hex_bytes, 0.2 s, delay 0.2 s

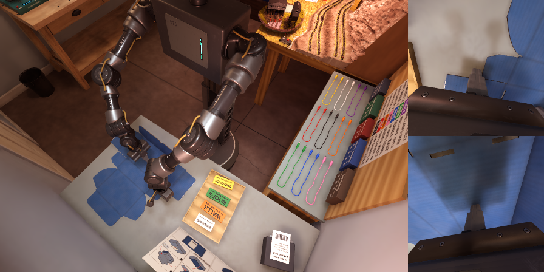R -344 1071 443, 22 96 -17, 60 0 80, 0. L -228 1060 245, -6 100 -7, -78 0 63, 0. Base. Camera 1088, -2 88 48, 100 3 0

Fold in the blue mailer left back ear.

800800800800800800FFF800800800800800800FFF800800800
